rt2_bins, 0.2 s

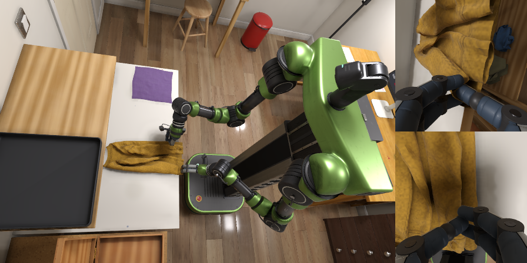R 473 -87 888, 15 9 -99, 8 -99 -7, 0, tips 0 0 141, 12 5 146, -12 4 146. L 385 53 825, 85 -14 -50, -51 -8 -85, 0, tips 0 3 141, 12 -5 144, -12 -4 144. Base. Camera 629 365 2041, -24 -40 -89, -97 3 25

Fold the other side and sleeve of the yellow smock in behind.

0 128 128 128 128 128 128 255 128 128 128 128 128 128 128 129 129 128 128 128 128 128 128 255 128 128 128 128 128 128 128 128 128 128 128 128
